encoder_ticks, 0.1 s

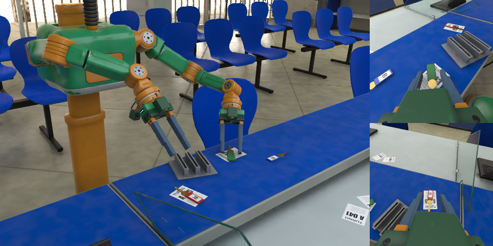R joints 105 7 -118 82 -122 51 -96, 545 4 948, 71 12 -69, 18 -98 1, 44. L joints 23 50 -17 74 91 -56 -55, 482 257 840, 57 -50 -65, -65 -76 1, 44. Torso joints 772. Camera 1226 -488 1385, -73 55 -40, 60 80 1
3244,2132,704,2980,664,2628,958,44,2313,2617,1849,2887,3079,1415,1426,44,772

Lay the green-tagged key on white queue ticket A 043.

3244,2132,704,2980,664,2628,959,44,2295,2661,1872,2938,3096,1397,1461,44,772
